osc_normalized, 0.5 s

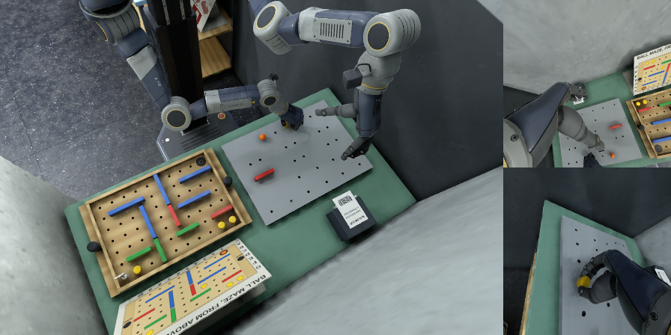R 408 234 42, 0 0 -100, 52 86 0, 18, tips 15 30 125, 23 63 125, 7 63 126, -10 41 66, -21 39 60. L 648 98 464, -30 -29 -91, -93 -13 34, 96, tips 15 12 123, 21 -106 124, 4 -106 125, -13 -107 122, -28 -104 102. Base. Camera 808 -269 1035, -29 26 -92, 50 86 8

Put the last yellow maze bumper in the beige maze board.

[0.003, -0.018, 0.151, 0.000, 0.000, 0.000, 0.97, 0.005, 0.069, -0.009, -0.004, -0.005, -0.004, 0.000, -0.036, -0.008, 0.000, 0.000, -0.019, 0.005, 0.001, -0.021, 0.000, 0.000, 0.000, 0.000, 0.000, 0.000, -1.00, 0.000, 0.000, 0.000, 0.000, 0.000, 0.000, 0.000, 0.000, 0.000, 0.000, 0.000, 0.000, 0.000, 0.000, 0.000, 0.000, 0.000, 0.000]
